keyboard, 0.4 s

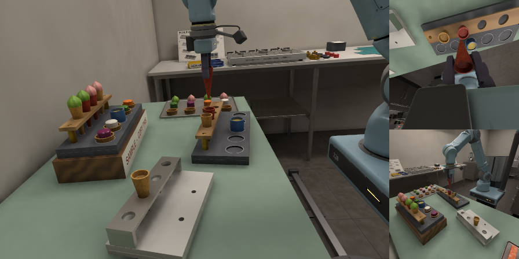R 20 124 700, 0 100 -1, 20 1 98, 31. Base. Camera 1186, -3 37 93, 100 8 0

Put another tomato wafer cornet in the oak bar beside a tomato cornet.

> d27 f41 w52 q1 x1
